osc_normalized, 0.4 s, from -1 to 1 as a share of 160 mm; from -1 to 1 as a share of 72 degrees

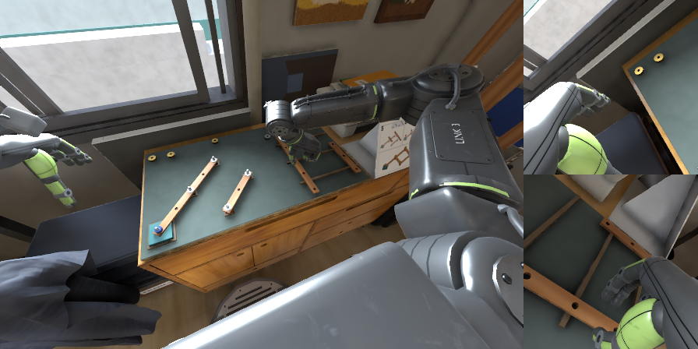R 433 -303 59, 1 1 -100, 1 -100 -1, 32, tips 15 23 124, 23 71 125, 6 70 125, -10 40 66, -21 39 59. L 440 250 207, 0 0 -100, -100 0 0, 96, tips 15 12 123, 21 -106 124, 4 -106 125, -13 -107 122, -28 -104 102. Base. Head -21 51. Camera 93 -28 495, 59 -23 -78, -36 -93 0

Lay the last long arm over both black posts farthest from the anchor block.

[0.000, -0.008, -0.007, -0.002, 0.002, -0.006, 0.29, 0.000, -0.026, 0.004, 0.000, 0.013, 0.011, 0.000, 0.017, 0.004, -0.001, 0.000, 0.008, -0.001, 0.000, 0.011, 0.000, 0.000, 0.000, 0.000, 0.000, 0.000, -1.00, 0.000, 0.000, 0.000, 0.000, 0.000, 0.000, 0.000, 0.000, 0.000, 0.000, 0.000, 0.000, 0.000, 0.000, 0.000, 0.000, 0.000, 0.000, 0.000, 0.000]
